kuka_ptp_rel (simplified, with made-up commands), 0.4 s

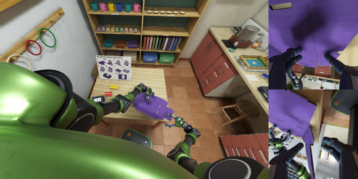R joints 36 -1 62 80 -88 115, 380 -194 862, -5 87 -50, -91 -24 -34, 52, tips 0 -35 145, 12 34 147, -12 34 147. L joints -9 24 38 57 -39 149, 560 -2 822, -24 -56 -80, 96 -28 -8, 60, tips 0 39 145, 12 -38 146, -12 -38 147. Torso joints 782. Base. Camera 87 25 1771, 47 19 -86, 38 -93 0

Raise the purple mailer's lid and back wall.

R: PTP_REL {A1 -5.28, A2 -1.04, A3 -0.15, A4 3.59, A5 1.61, A6 -3.38}
R: GRIP(40.2)
R: SET_thumb({thumb_x 0.0, thumb_y 5.8, thumb_z -0.5})
R: SET_index({index_x 0.0, index_y -4.6, index_z -0.4})
R: SET_middle({middle_x 0.0, middle_y -4.8, middle_z -0.5})
L: GRIP(66.4)
